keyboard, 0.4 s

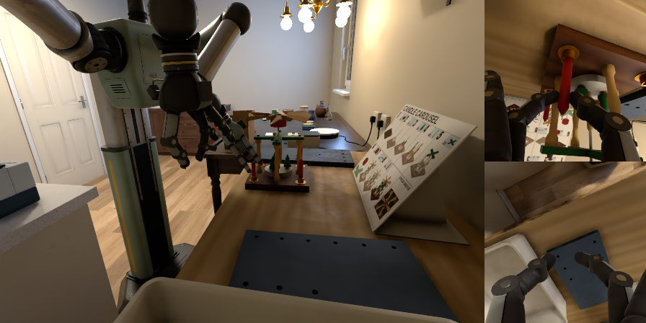R -101 130 439, 1 100 1, 52 -2 85, 23, tips 0 -21 145, 23 102 129, 0 19 147, -23 102 129. L 22 262 814, 57 82 -1, -3 4 100, 9, tips 0 13 145, 23 -86 142, 0 -14 146, -23 -91 138. Base. Camera 371, -2 32 95, 100 5 0

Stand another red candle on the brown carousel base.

R> x1 L> f12 x9
